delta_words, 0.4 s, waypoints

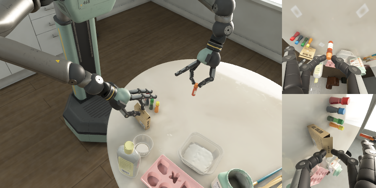R 31 692 546, 75 66 4, 58 -68 44, 11, tips 0 -16 144, 23 88 140, 0 13 146, -23 88 140. L 275 606 639, -26 89 -37, 87 4 -50, 11, tips 0 15 145, 23 -93 138, 0 -14 147, -23 -93 138. Camera 793, 4 73 68, 100 -5 0

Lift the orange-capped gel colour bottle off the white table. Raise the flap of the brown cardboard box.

R left 6 down 1 near 4 tipaway 11 tipright 14 close 11t500503499i500499501m500495498r500499501 L left 55 up 14 away 1 tipnear 1 cw 5 tipleft 1 close 11t500494498i500500500m500509497r500500500
